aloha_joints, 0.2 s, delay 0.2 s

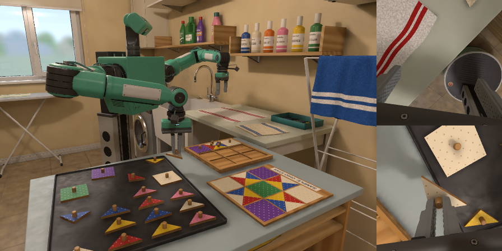R joints 100 61 -108 114 -90 80 103, 521 -316 91, -1 -1 -100, -77 -63 1, 11. L joints -10 105 17 127 106 -87 40, 406 411 222, 0 0 -100, 0 -100 0, 110. Torso joints 642. Base. Camera 1021 -1093 439, -48 84 -26, 87 50 -1
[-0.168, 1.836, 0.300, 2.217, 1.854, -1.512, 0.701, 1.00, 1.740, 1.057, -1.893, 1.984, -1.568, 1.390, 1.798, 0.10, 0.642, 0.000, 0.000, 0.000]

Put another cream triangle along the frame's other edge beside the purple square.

[-0.162, 1.835, 0.301, 2.217, 1.857, -1.516, 0.700, 1.00, 1.707, 0.766, -1.872, 1.872, -1.537, 1.353, 2.281, 0.00, 0.640, 0.000, 0.000, 0.000]
